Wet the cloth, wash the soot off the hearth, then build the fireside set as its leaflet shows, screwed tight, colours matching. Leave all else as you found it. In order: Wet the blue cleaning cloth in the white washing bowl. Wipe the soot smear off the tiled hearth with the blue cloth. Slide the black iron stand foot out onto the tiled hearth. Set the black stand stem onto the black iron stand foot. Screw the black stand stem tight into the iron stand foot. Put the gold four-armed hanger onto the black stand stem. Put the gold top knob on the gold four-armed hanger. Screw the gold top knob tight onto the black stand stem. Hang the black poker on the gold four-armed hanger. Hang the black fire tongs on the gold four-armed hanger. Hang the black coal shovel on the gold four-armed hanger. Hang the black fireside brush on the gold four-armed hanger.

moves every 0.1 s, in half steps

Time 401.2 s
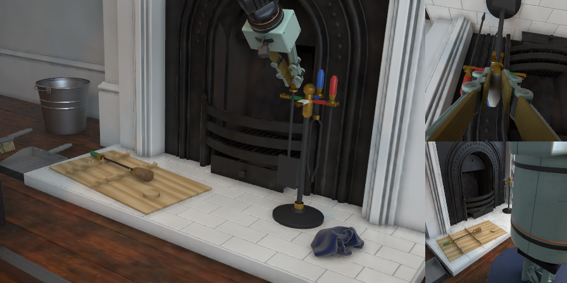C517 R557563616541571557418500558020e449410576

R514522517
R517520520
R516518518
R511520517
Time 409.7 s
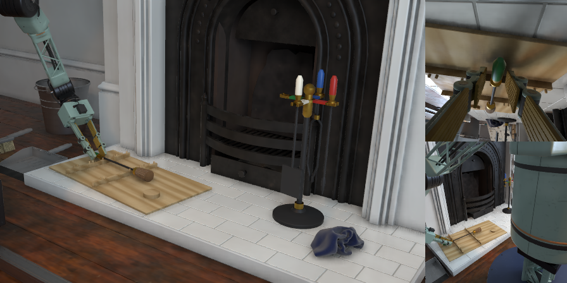C517 R382673759553569451568501573039e322520731

hold
hold
R500500500500500500478
hold
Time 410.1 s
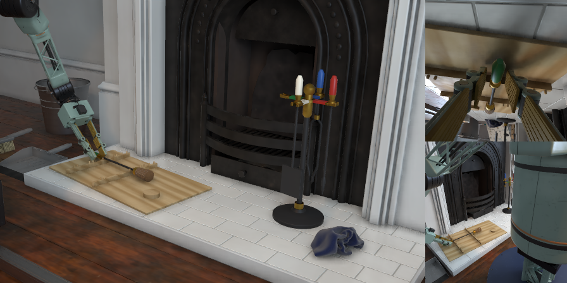C517 R382673759553569451568500574034e321520731

hold
hold
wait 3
R499500501
hold
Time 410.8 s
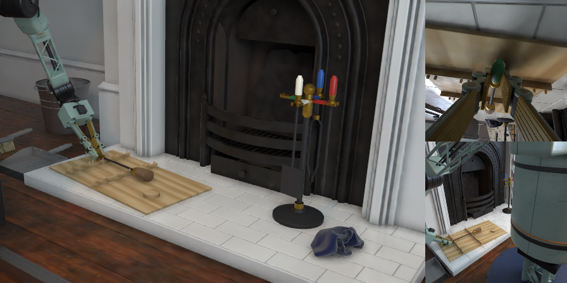C517 R382673759553569451568500573020e321520730

R499500501
R499500501
hold
hold
R501484499
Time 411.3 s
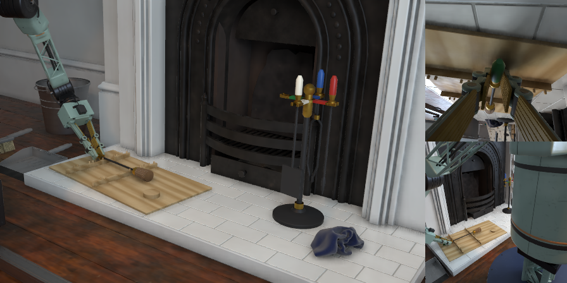C517 R382673759553569451568500574020e321521730

R504464496
R509442494
R511430492
R514422489497502503500
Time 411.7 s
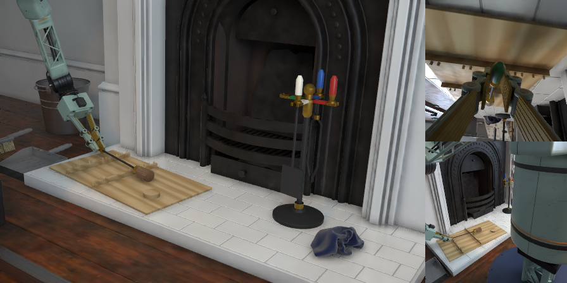C517 R384663758554570453566499575020e324501740

R517420486
R521420482
R526418477
R530416473
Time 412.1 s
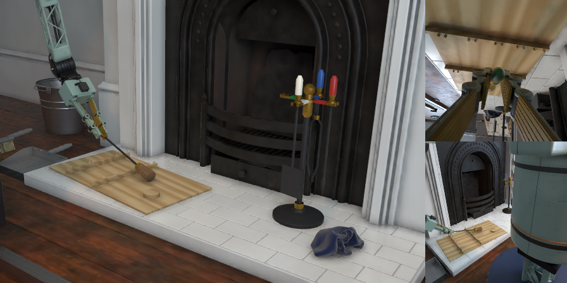C517 R388646754554571454566499575020e330478747

R535412468496504499500
R541414465
R545416461
R550420456
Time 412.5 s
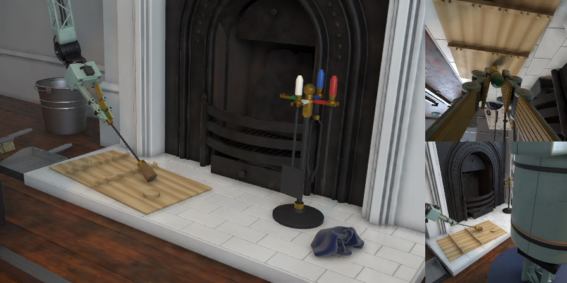C517 R396628747554571454566499575020e339456749

R551424452
R557430449
R558436448
R561442445
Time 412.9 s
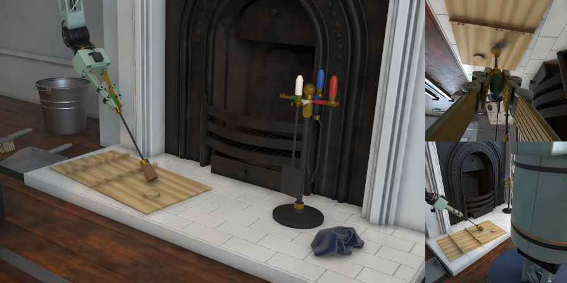C517 R408613736553571453567499575020e351439746

R562446444
R562454444
R561462445
R561468445
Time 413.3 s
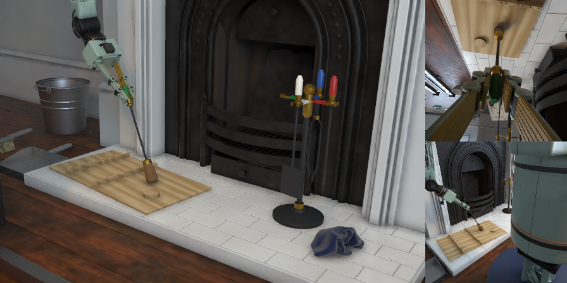C517 R421603724553570453567500574020e364428739

R560472446
R558478448
R554482449
R551488452
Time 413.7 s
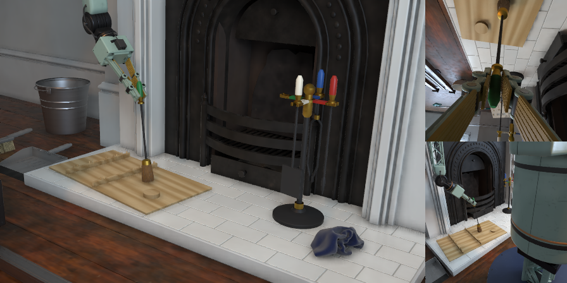C517 R434598712553570452567500574020e376423732

R545488458
R540478466
R528462475499500499504
R514446486
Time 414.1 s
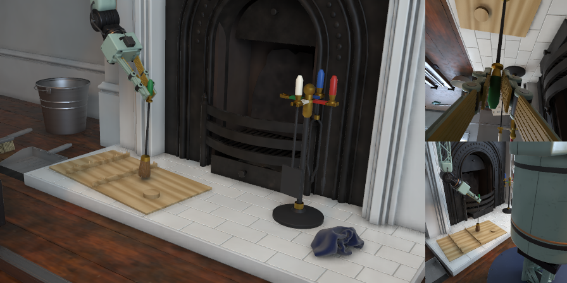C517 R443593704553570452567500574020e384418726

R503434497499500499490
R500420500
R500418500
R500430500
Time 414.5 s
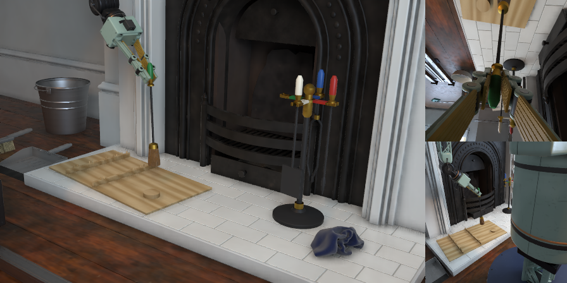C517 R443577704554570453566499575020e383403724

R500448500
R500472500499502499500
hold
hold
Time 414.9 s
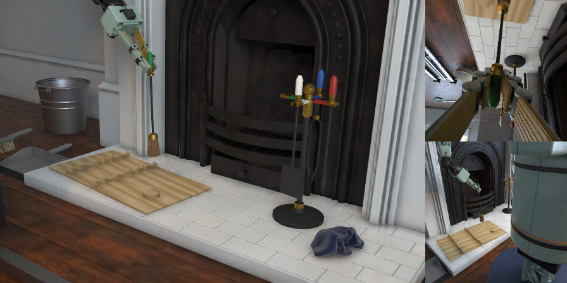C517 R443570704553570452567500574020e382396722

hold
R525496492
R552492479500498500500
R578490465501498501500
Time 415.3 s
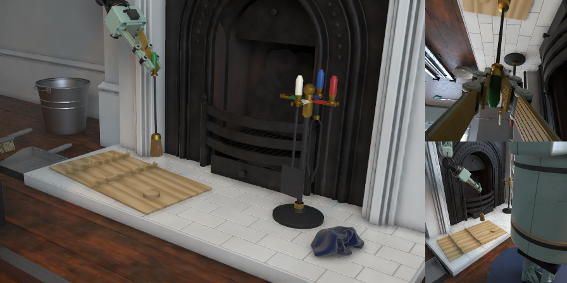C517 R448570701553570452567501574020e386396720

R595486459503496500500
R603488454501494499500
R603488454
R603486456500496497500
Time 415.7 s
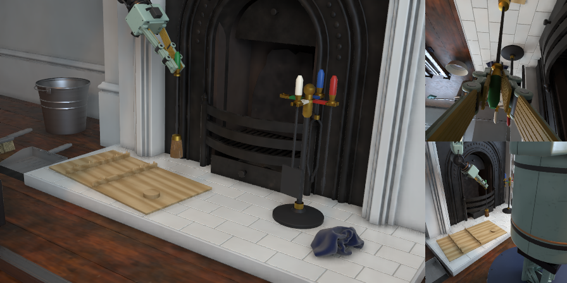C517 R470567692553571453565500576020e400395706

R602486455501494499500
R603488456
R602488455503494497500
R603488454500494497500
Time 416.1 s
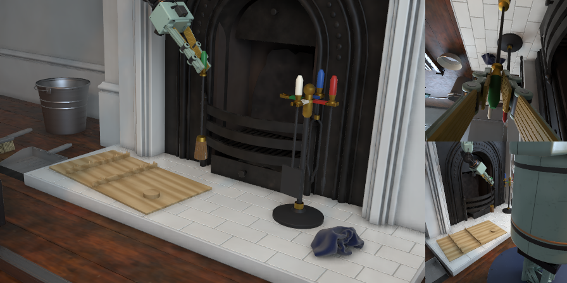C517 R493565682554572455564501577020e413395693

R605486455501494496500
R603486456501494499500
R603486456501494499500
R605486455501494496500
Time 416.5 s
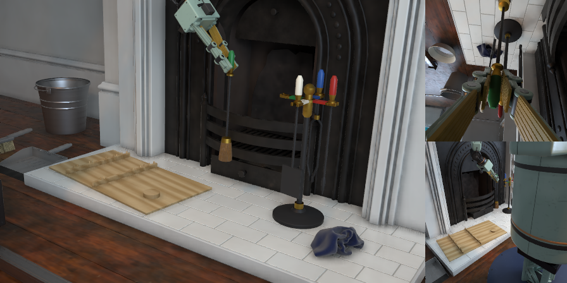C517 R515562672554572457562501579020e423397679

R605488455503494494500
R598490459501494496500
R591494464
R581498471501496496500
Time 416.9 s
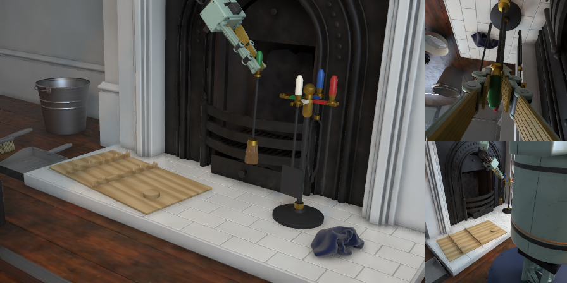C517 R537561663554573458560501580020e431402668

R569500476
R551502480
R535504487
R518500496
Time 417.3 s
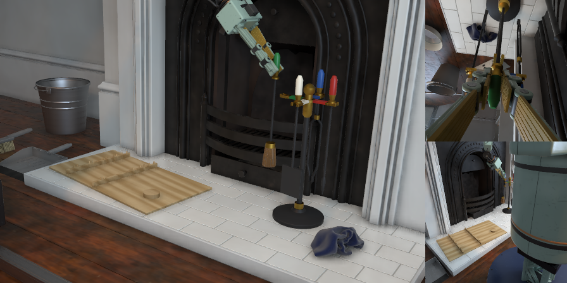C517 R549561658556572459559500580020e435407662

R506498500
hold
hold
R501508499
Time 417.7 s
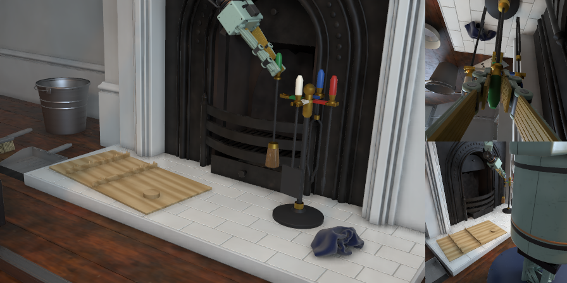C517 R549561658557572460559499581020e435408662

R507518496
R516524490
R518524487
R520522486
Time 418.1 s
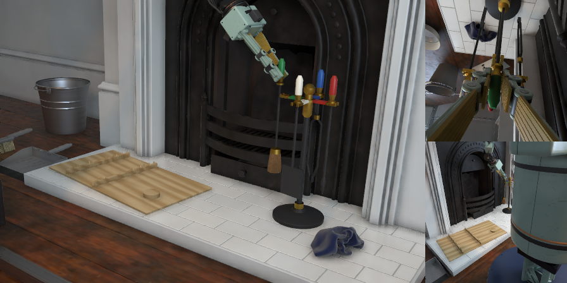C517 R552566656556572459559500580020e437414660

R520520486
R518522487
R514522489
R509516494500498497500
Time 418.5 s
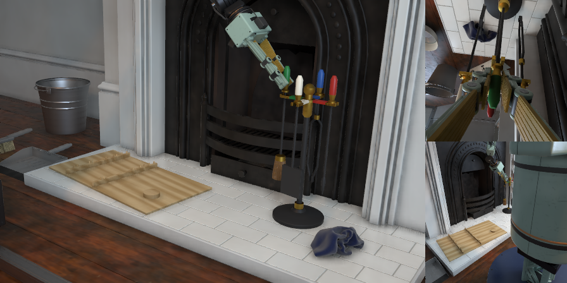C517 R556571653556572459559499581020e439420658

R501512499
R500506500
hold
hold
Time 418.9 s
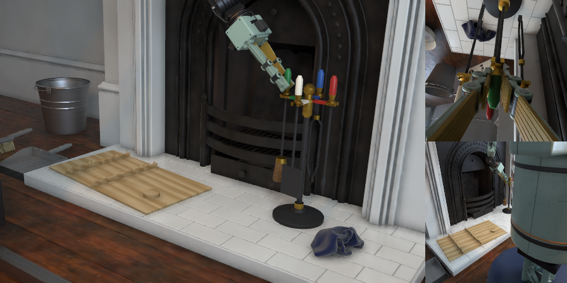C517 R557572653557572460559499581020e439421658

R500500500
hold
hold
hold
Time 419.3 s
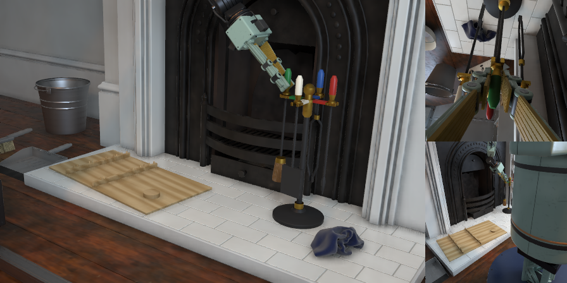C517 R557572653557572460559499581020e439421658

hold
hold
hold
R500498500
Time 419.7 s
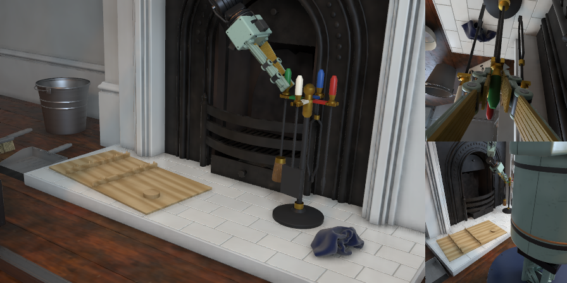C517 R557572653557572460559499581020e439421658

R500498500500500500516
R500500500
hold
hold
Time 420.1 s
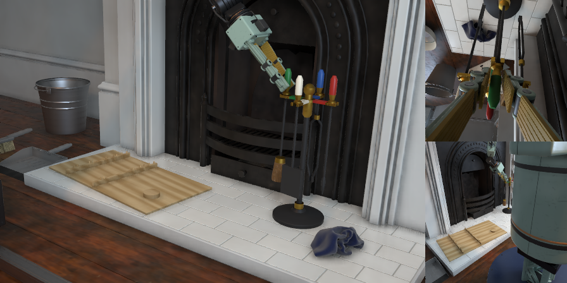C517 R557572653556572460559499581033e439421658

hold
hold
hold
hold
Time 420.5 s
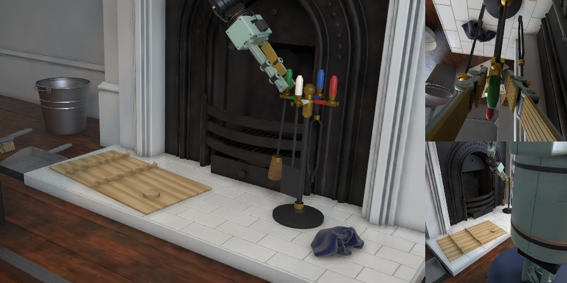C517 R557572653557572460559499581036e439421658

R501500499
hold
hold
hold
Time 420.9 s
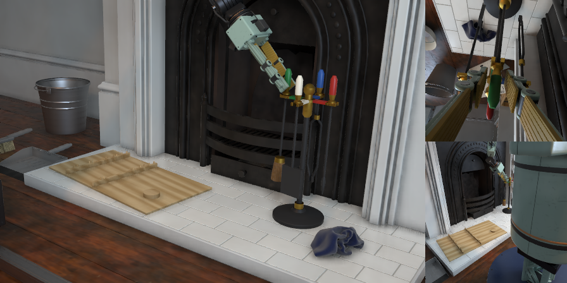C517 R557572653557572460559499581036e439421658

hold
hold
hold
hold
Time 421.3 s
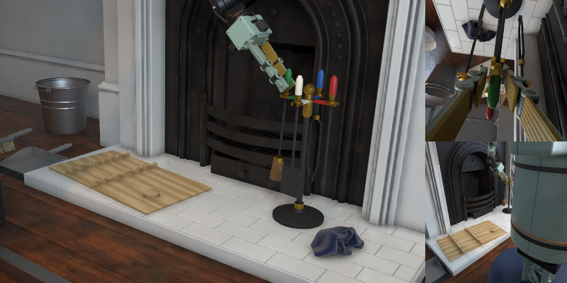C517 R557572653557572460559499581036e439421658

hold
hold
hold
hold
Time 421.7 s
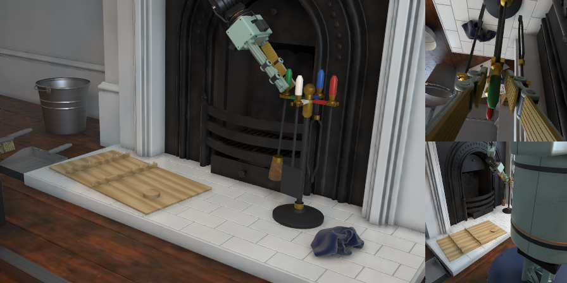C517 R557572653557572460559499581036e439421658

R491484506
R483466511
R477442517
R470432518500500500508
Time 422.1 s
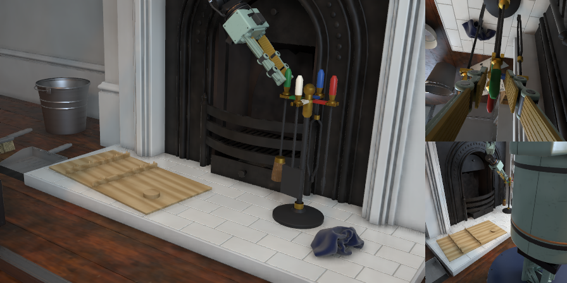C517 R554566655557572460558499581036e437413659

R460428523
R449436528499502501529
R432452531
R416464532500504503536
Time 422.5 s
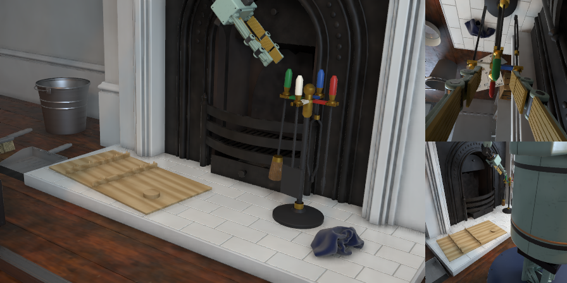C517 R543552661559571461557498582064e431396664

R408474535
R407476536497502503532
R407478536
R409478534499504504525
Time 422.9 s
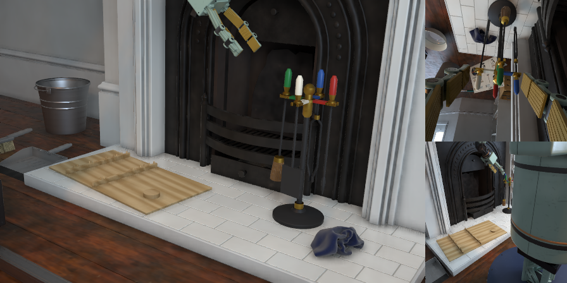C517 R523546669559571461557497582108e423383672

R424480528
R445486521
R470496510
R490500504
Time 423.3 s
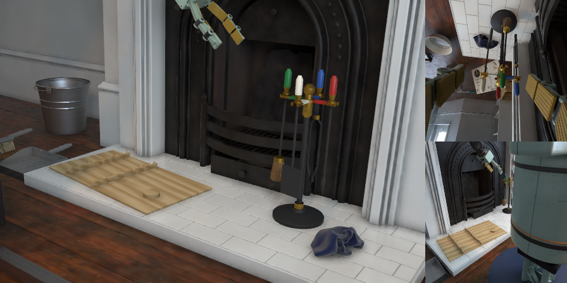C517 R510543674558571461558498582120e417377678

hold
hold
R500500500499500501500
R504500499499500501490
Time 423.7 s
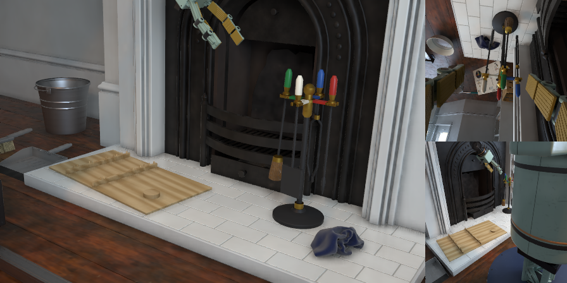C517 R510543674557572460558499581120e417377678

R520506492
R540512483500500500471
R561518476
R576520469500500500465
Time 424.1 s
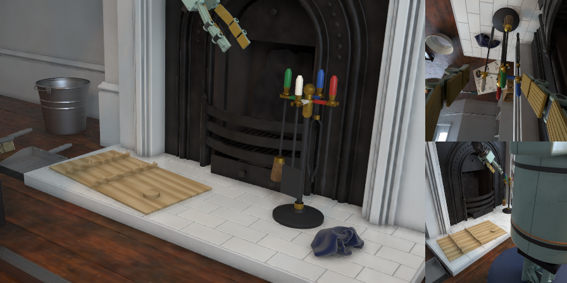C517 R518545671556572459559500581094e421382675

R585522466
R586522468501498499475
R585522469
R582522466500498497479
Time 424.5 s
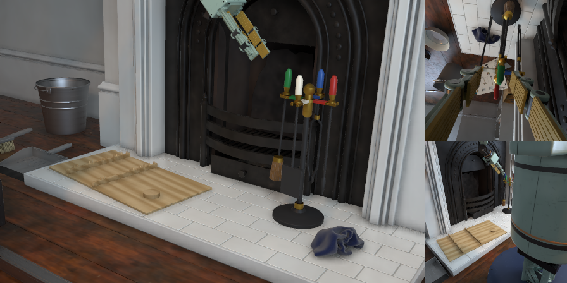C517 R537550663555573458560501580055e429393667

R575528468
R565538472501498496495
R548542478
R531542483
